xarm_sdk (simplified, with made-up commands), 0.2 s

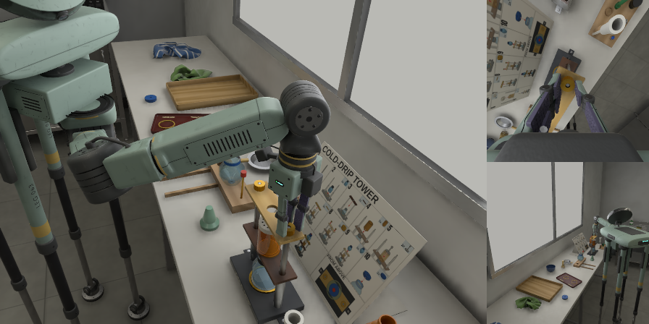R 786 -98 273, 0 0 -100, -34 -94 0, 23. Base. Camera 903 -628 785, -31 76 -57, 92 40 4
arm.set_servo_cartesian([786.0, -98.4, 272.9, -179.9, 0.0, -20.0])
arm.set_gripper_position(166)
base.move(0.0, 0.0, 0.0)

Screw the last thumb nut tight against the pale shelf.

arm.set_servo_cartesian([786.0, -98.4, 272.9, -179.9, 0.0, -49.3])
arm.set_gripper_position(118)
base.move(0.1, 0.0, 0.0)
